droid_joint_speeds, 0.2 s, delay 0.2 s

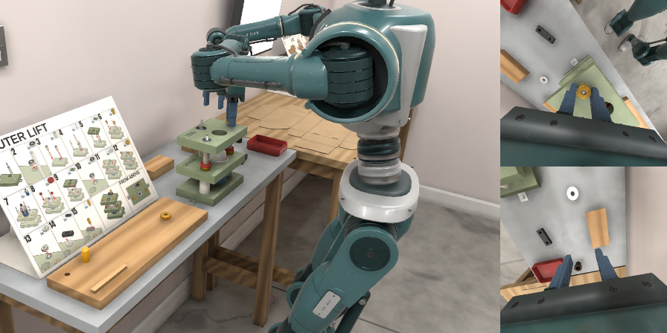R joints 82 57 -97 81 -93 76 -55, 509 -376 139, 1 -1 -100, 99 -17 1, 42. L joints 80 -16 -91 69 -100 87 -67, 384 -172 171, 1 -1 -100, -47 88 -1, 25. Torso joints 455. Base. Camera -30 1163 687, 23 -88 -43, -96 -28 7

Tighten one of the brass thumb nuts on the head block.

[0.00, 0.00, 0.00, 0.00, 0.00, 0.00, 0.00, 0.62, 0.00, 0.00, 0.00, 0.00, 0.00, 0.00, 0.00, 0.66, 0.000, 0.000, 0.000, 0.00]
